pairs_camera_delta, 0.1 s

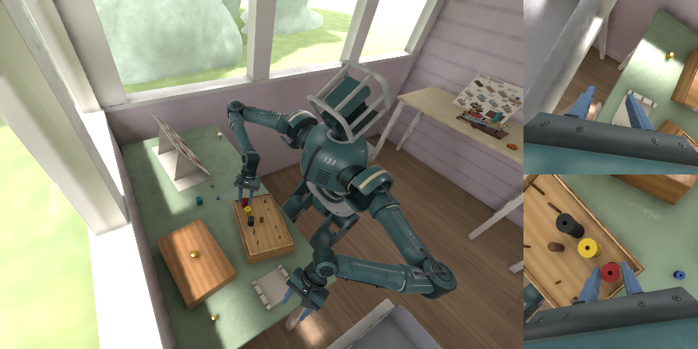R -78 122 1090, -15 91 39, -97 -20 10, 36. L 100 410 724, -33 84 43, -74 -52 43, 56. Base. Camera 949, 8 -71 -70

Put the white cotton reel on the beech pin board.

R: position x=+1 y=-14 z=-13 rotation rx=+0.0 ry=+0.0 rz=+0.0 | L: position x=+0 y=+0 z=+0 | base forward=+0 left=+0 turn_left=+0.0
